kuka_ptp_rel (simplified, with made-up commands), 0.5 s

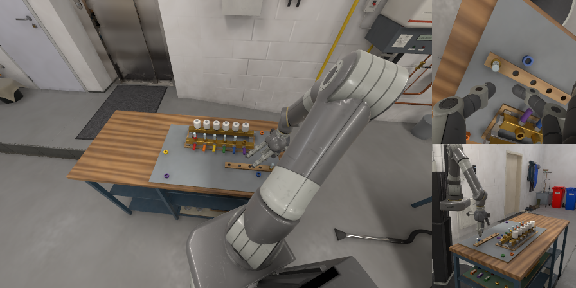R joints 67 33 22 115 -26 44 -136, 382 -343 116, 0 8 -100, 3 100 8, 28, tips 0 -27 176, 30 121 160, 0 25 178, -30 125 157. Torso joints 837. Base. Head -22 51. Camera 10 127 861, 59 -24 -77, -38 -92 0

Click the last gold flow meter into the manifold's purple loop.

PTP_REL {A1 2.23, A2 0.47, A3 -1.06, A4 1.28, A5 0.01, A6 -2.48, A7 -0.97}
GRIP(28.7)
SET_index({index_x 0.0, index_y -1.7, index_z 1.5})
SET_ring({ring_x 0.0, ring_y -2.1, ring_z 1.2})
